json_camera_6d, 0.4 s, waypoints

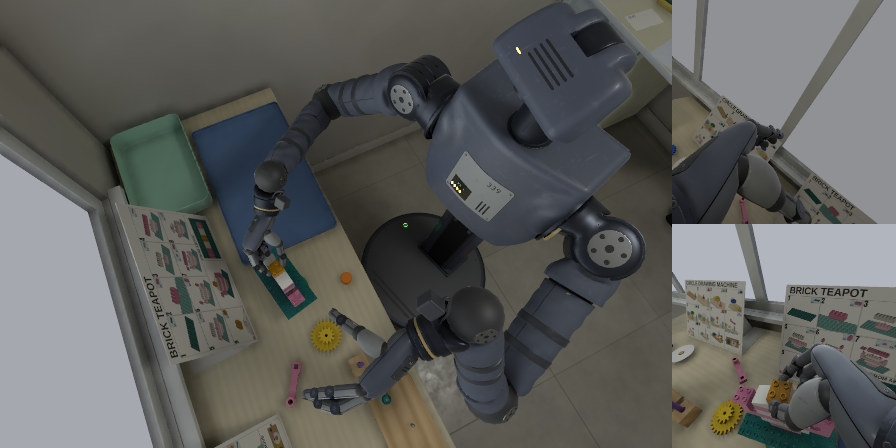R -150 104 978, 40 77 49, -82 55 -19, 14, tips 16 27 124, 17 67 125, 6 45 63, -10 43 56, -22 42 51. L -17 192 589, -83 -8 54, 29 -91 31, 96, tips 15 12 123, 21 -106 124, 4 -106 125, -13 -107 122, -28 -104 102. Base. Camera 1160, 0 -36 -93
{"right": {"position": [-0.150, 0.104, 0.978], "rotation": [0.416, 0.327, -0.848, -0.816, 0.546, -0.190], "gripper": 0.014, "thumb": [0.016, 0.027, 0.124], "index": [0.017, 0.067, 0.125], "middle": [0.006, 0.045, 0.063], "ring": [-0.010, 0.043, 0.056], "little": [-0.022, 0.042, 0.051]}, "left": {"position": [-0.017, 0.192, 0.589], "rotation": [-0.470, -0.412, -0.781, 0.287, -0.908, 0.306], "gripper": 0.096, "thumb": [0.015, 0.012, 0.123], "index": [0.021, -0.106, 0.124], "middle": [0.004, -0.106, 0.125], "ring": [-0.013, -0.107, 0.122], "little": [-0.028, -0.104, 0.102]}, "base": [0.000, 0.000, 0.000]}

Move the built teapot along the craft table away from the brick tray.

{"right": {"position": [-0.103, 0.238, 0.913], "rotation": [0.370, 0.349, -0.861, -0.856, 0.488, -0.170], "gripper": 0.000, "thumb": [0.020, 0.053, 0.115], "index": [0.019, 0.042, 0.116], "middle": [0.006, 0.044, 0.062], "ring": [-0.010, 0.043, 0.056], "little": [-0.022, 0.042, 0.051]}, "left": {"position": [-0.017, 0.192, 0.589], "rotation": [-0.469, -0.412, -0.781, 0.288, -0.908, 0.306], "gripper": 0.096, "thumb": [0.015, 0.012, 0.123], "index": [0.021, -0.106, 0.124], "middle": [0.004, -0.106, 0.125], "ring": [-0.013, -0.107, 0.122], "little": [-0.028, -0.104, 0.102]}, "base": [0.000, 0.000, 0.000]}
